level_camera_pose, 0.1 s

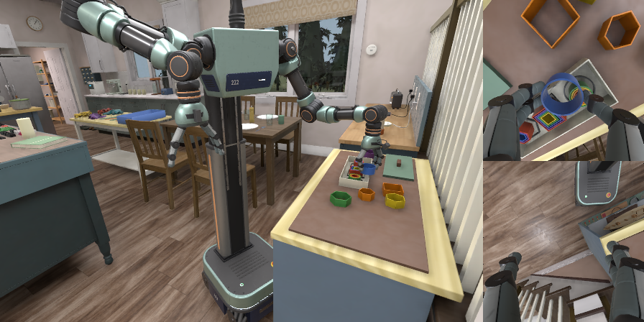R -138 225 639, 0 100 0, 82 0 57, 126, tips 0 -75 146, 12 74 147, -12 74 147. L 540 440 986, 1 100 0, -95 1 -31, 53, tips 0 35 145, 12 -35 147, -12 -35 147. Base. Camera 534, -2 36 93, 100 5 0
R466556410500600500582500557126t500500500i500500500m500500500 L635610497501600500405501469053t500500500i500500500m500500500 B500500500

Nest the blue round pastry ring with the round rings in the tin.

R465556410500600500582500557126 L626611499500600500405500469038t500488498i500510499m500509499
